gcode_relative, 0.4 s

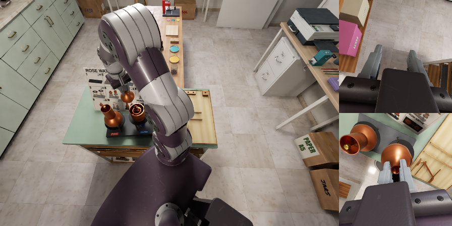R 409 -295 336, 9 -4 -100, -30 -95 1, 18. L 354 393 245, 58 40 -71, 58 -82 1, 52. Base. Head -55 60. Camera -21 -55 877, 28 -41 -86, -82 -57 0

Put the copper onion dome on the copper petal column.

T1 G91 G1 X57.4 Y76.8 Z9.0 A0.1 B-0.1 C12.4 S0.0
T2 G91 G1 X0.3 Y0.2 Z-0.2
